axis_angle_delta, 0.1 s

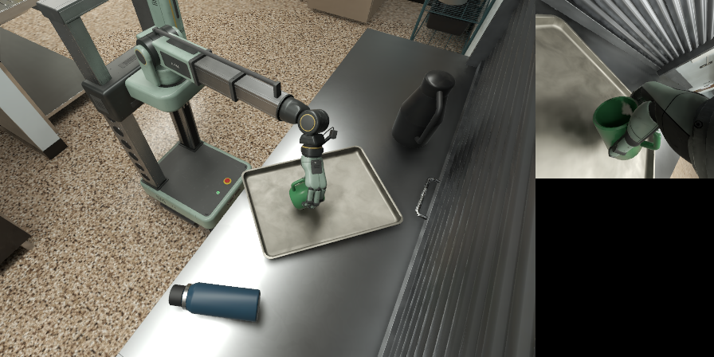R 816 -220 73, -17 -18 -97, 73 -68 0, 69, tips 14 -1 126, 21 83 126, 5 84 125, -12 78 121. Camera 973 -710 886, -30 48 -82, 86 52 -1

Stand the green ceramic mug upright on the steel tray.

position: -1.2 -2.0 0.6; rotation: 0.73 -0.68 0.00 14.0; gripper: 5.5; thumb: 0.1 2.8 0.1; index: 0.0 -2.2 -0.3; middle: 0.0 -1.2 -0.2; ring: 0.0 0.1 0.0
